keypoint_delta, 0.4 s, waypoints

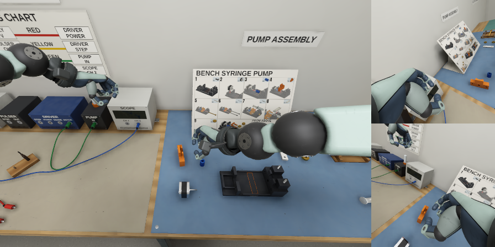R 24 382 273, -50 87 -6, -11 0 99, 12, tips 14 22 90, 15 57 92, 5 37 62, -9 33 55. L -233 309 407, 39 90 -18, -43 1 -90, 11, tips 14 -23 91, 14 -56 92, 6 -37 62, -8 -34 55. Base. Head 0 45. Camera 569, 0 71 70, 100 0 0

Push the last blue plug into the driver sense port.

R499500500500500496499500505t500500501i500501500m500500500r500500500 L498500500499501496503500504t500500499i500500500m500500500r500500500 B499531500
